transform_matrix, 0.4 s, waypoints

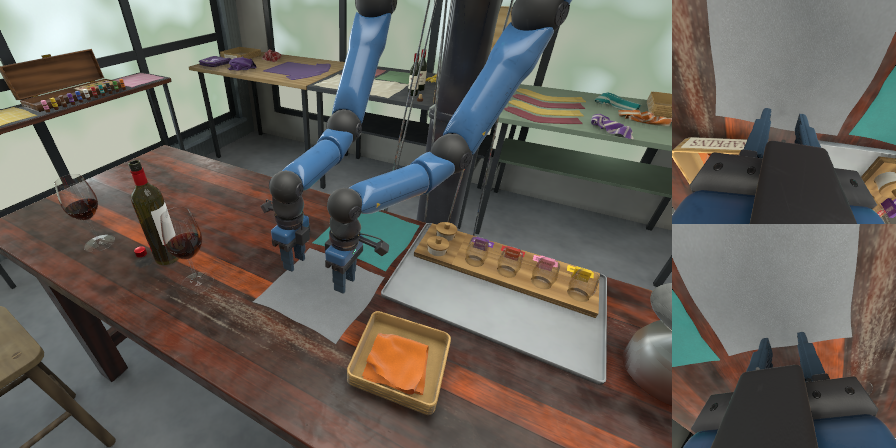R 606 -112 67, 0 0 -100, 100 8 0, 38. L 590 40 66, 0 0 -100, -100 -9 0, 37. Base. Camera 1130 426 724, -64 -49 -59, -60 80 -1
right matrix: -0.085 0.996 -0.005 0.606 0.996 0.085 0.002 -0.112 0.003 -0.004 -1.000 0.067; gripper: 0.038
left matrix: 0.093 -0.996 0.001 0.590 -0.996 -0.093 -0.003 0.040 0.003 -0.001 -1.000 0.066; gripper: 0.037
base: 0.000 0.000 0.000

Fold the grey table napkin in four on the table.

right matrix: -0.093 0.996 -0.002 0.602 0.996 0.093 0.002 -0.105 0.003 -0.002 -1.000 0.015
left matrix: 0.093 -0.996 0.003 0.586 -0.996 -0.093 -0.004 0.046 0.004 -0.003 -1.000 0.013
